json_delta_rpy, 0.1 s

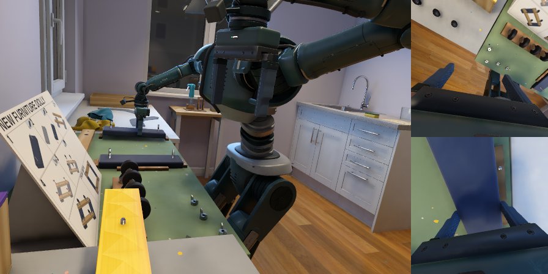R 300 -533 42, 2 0 -100, 1 -100 0, 89. L 221 412 320, 0 0 -100, 28 -96 0, 110. Base. Camera 428 864 370, -32 -92 -23, -95 30 11

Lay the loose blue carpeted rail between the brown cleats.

{"right": {"position": {"x": 0.5, "y": 0.6, "z": -2.5}, "grip": 0.71}}
